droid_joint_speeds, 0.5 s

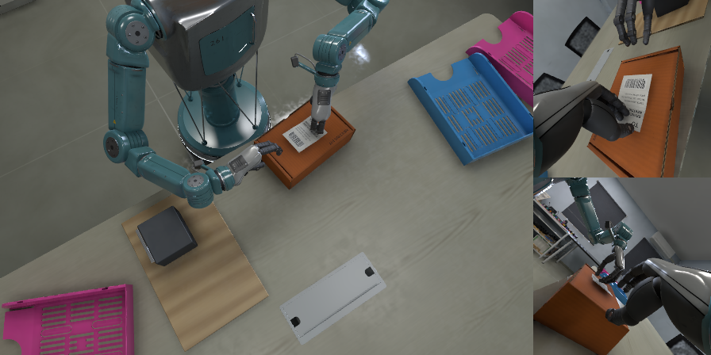R joints 41 40 -19 96 116 -67 -69, 519 -144 871, 14 67 -73, 6 73 68, 47, tips 16 16 124, 21 77 125, 4 78 125. L joints 79 30 -67 114 54 -80 36, 508 44 845, -5 4 -100, -77 64 7, 16, tips 15 -31 124, 21 -62 125, 5 -63 125. Torso joints 182. Base. Camera 798 -385 1744, -26 22 -94, 64 77 0

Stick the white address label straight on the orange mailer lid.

[0.17, -0.01, -0.20, -0.50, 0.01, -0.41, -0.31, 0.51, 0.000, 0.000, 0.000, 0.000, 0.000, 0.000, 0.000, 0.000, 0.000, 0.00, 0.00, 0.00, 0.00, 0.00, 0.00, 0.00, 0.80, 0.000, 0.000, 0.000, 0.000, 0.000, 0.000, 0.000, 0.000, 0.000, 0.000, 0.000, 0.000, 0.000]
